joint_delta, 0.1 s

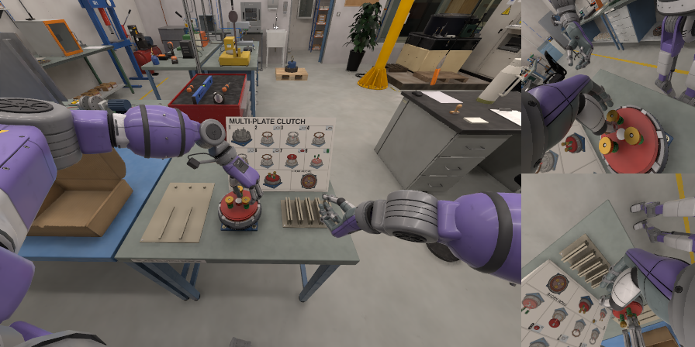R joints 89 57 -108 128 49 -43 -125, 410 -91 1020, 75 57 -33, -36 -6 -93, 14, tips 14 23 124, 24 50 125, 7 52 125, -10 43 56. L joints 94 50 -109 93 125 -54 -75, 404 148 992, 0 0 -100, 18 98 0, 32, tips 15 -23 125, 24 -70 125, 7 -70 125, -10 -40 66. Torso joints 539. Base. Head 14 45. Camera 83 19 1437, 69 17 -70, 24 -97 0

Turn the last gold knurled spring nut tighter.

R501501501501500499500501t500500500i500500501m500500500r500500500 L561554439601409642756501t500501500i500500500m500500500r500500500 B500500500
